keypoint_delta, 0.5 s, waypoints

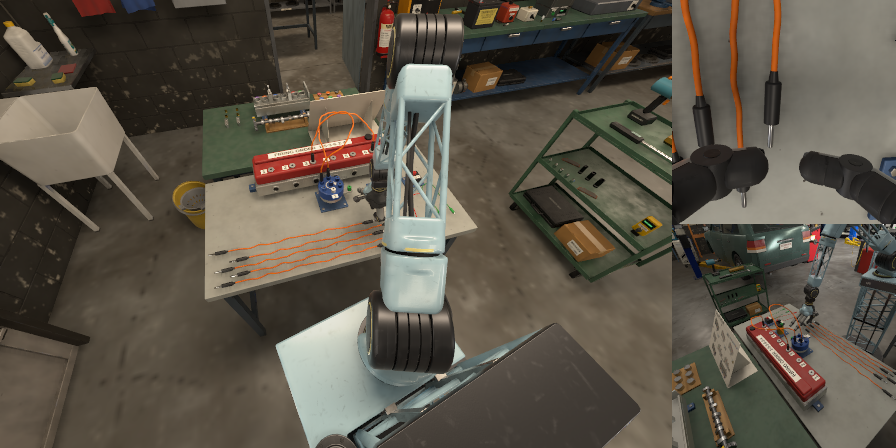R 170 905 728, 3 99 11, -26 -10 96, 21, tips 0 -23 158, 30 125 157, 0 21 160, -30 125 156. Base. Camera 974, 0 81 59, 100 0 0

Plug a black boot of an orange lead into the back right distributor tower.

R483519494500499504503500495t500500500i500500500m500500500r500501500 B500500500
